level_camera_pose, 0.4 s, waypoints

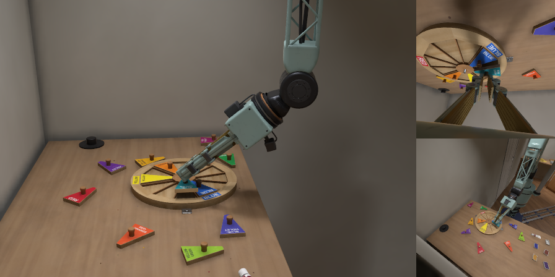R -48 503 1123, -75 66 9, -21 -10 -97, 13. Base. Camera 577, 0 35 94, 100 0 0
R488626531425566509479490403013 B500500500

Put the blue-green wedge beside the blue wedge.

R488626531425566509479490403000
